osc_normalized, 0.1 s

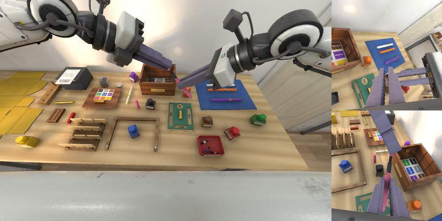R 441 -58 181, 30 64 -71, 90 -43 0, 12. L 470 -2 236, 28 -76 -58, -30 -64 70, 8. Base. Head 0 56. Camera 141 0 453, 56 0 -83, 0 -100 0

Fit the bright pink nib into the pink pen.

[0.000, 0.000, 0.000, 0.000, 0.000, 0.000, 1.00, -0.005, -0.008, -0.008, 0.000, 0.000, 0.000, 1.00, 0.000, 0.000, 0.000, 0.000, 0.000]
